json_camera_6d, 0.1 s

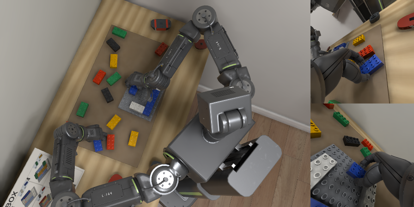R -96 -74 1387, -10 28 96, -92 -40 2, 29, tips 13 16 104, 21 58 105, 10 57 105, -8 36 47, -18 35 42. L -250 152 1308, -10 28 96, -97 19 -15, 27, tips 13 -19 104, 20 -58 105, 6 -58 105, -8 -35 47, -18 -35 43. Base. Camera 1346, 10 -27 -96
{"right": {"position": [-0.096, -0.074, 1.387], "rotation": [-0.390, 0.873, -0.293, -0.915, -0.402, 0.020], "gripper": 0.029, "thumb": [0.013, 0.016, 0.104], "index": [0.021, 0.058, 0.105], "middle": [0.010, 0.057, 0.105], "ring": [-0.008, 0.036, 0.047], "little": [-0.018, 0.035, 0.042]}, "left": {"position": [-0.250, 0.152, 1.308], "rotation": [0.222, 0.942, -0.251, -0.970, 0.188, -0.152], "gripper": 0.027, "thumb": [0.013, -0.019, 0.104], "index": [0.020, -0.058, 0.105], "middle": [0.006, -0.058, 0.105], "ring": [-0.008, -0.035, 0.047], "little": [-0.018, -0.035, 0.043]}, "base": [0.000, 0.000, 0.000]}

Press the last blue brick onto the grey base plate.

{"right": {"position": [-0.095, -0.075, 1.381], "rotation": [-0.389, 0.874, -0.292, -0.916, -0.401, 0.020], "gripper": 0.031, "thumb": [0.013, 0.015, 0.104], "index": [0.021, 0.060, 0.105], "middle": [0.011, 0.060, 0.105], "ring": [-0.008, 0.035, 0.048], "little": [-0.018, 0.035, 0.042]}, "left": {"position": [-0.250, 0.152, 1.308], "rotation": [0.222, 0.942, -0.250, -0.970, 0.188, -0.152], "gripper": 0.012, "thumb": [0.015, -0.034, 0.101], "index": [0.020, -0.051, 0.103], "middle": [0.005, -0.051, 0.103], "ring": [-0.008, -0.035, 0.048], "little": [-0.018, -0.035, 0.043]}, "base": [0.000, 0.000, 0.000]}
